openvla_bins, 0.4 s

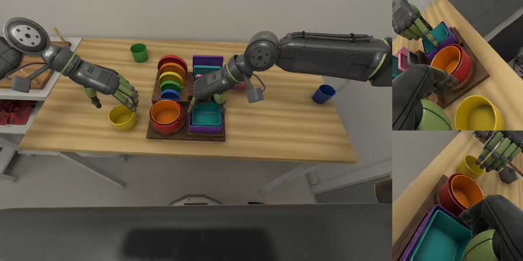R 29 -63 522, -2 50 87, -100 -5 0, 62, tips 16 -7 125, 15 95 127, 6 45 62, -10 43 56, -22 42 52. L -241 -74 510, 1 49 87, -100 -6 4, 93, tips 15 7 124, 21 -102 125, 4 -101 125, -12 -102 121, -28 -101 104. Base. Head -1 61. Camera 508, 0 -49 -87

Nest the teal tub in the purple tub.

130 121 118 128 131 133 159 128 129 128 128 130 127 128 126 138 128 126 136 129 126 134 128 128 128 128 128 128 247 128 128 128 128 128 128 128 128 128 128 128 128 128 128 128 128 128 128 128 128
